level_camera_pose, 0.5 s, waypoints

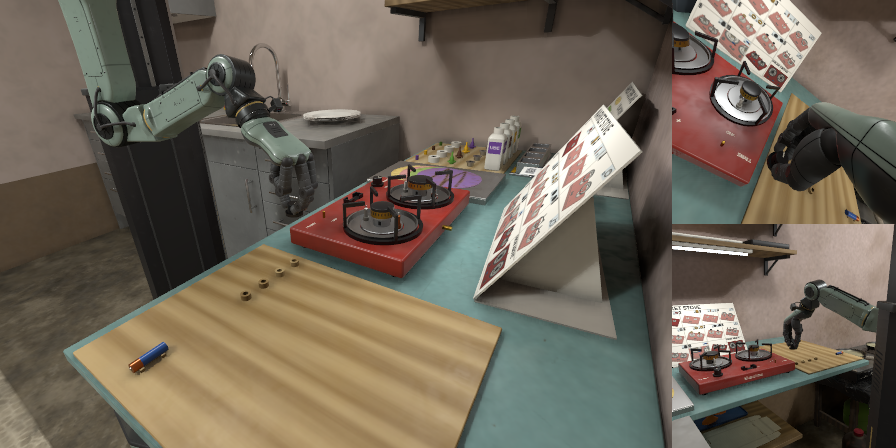R -96 251 641, -2 100 -3, 77 0 -63, 16, tips 19 37 148, 31 73 150, 8 73 151, -14 52 67. Base. Camera 373, -2 43 90, 100 4 0
R476563410498600497577500437016t500500500i500500500m500500500r500500500 B500500500

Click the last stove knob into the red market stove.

R489563429498600497578500437002t501518494i498492498m499490496r500499500
